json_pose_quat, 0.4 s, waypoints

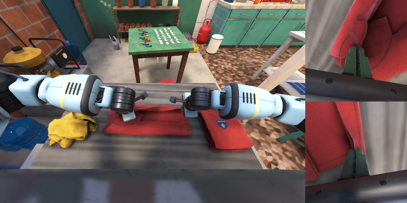R 514 -169 32, 41 1 -91, 91 2 41, 3. L 475 126 67, 39 16 -91, -84 -33 -43, 3. Base. Head 0 52. Camera 195 0 506, 61 0 -79, 0 -100 0
{"right": {"position": [0.514, -0.169, 0.032], "rotation": [0.147, 0.685, 0.697, 0.152], "gripper": 0.003}, "left": {"position": [0.475, 0.126, 0.067], "rotation": [0.182, -0.806, 0.550, -0.120], "gripper": 0.003}, "base": [0.000, 0.000, 0.000], "head": [0.001, 0.909]}

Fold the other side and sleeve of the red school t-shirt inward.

{"right": {"position": [0.507, -0.169, 0.025], "rotation": [0.192, 0.674, 0.686, 0.197], "gripper": 0.001}, "left": {"position": [0.462, 0.124, 0.039], "rotation": [0.248, -0.829, 0.481, -0.140], "gripper": 0.002}}
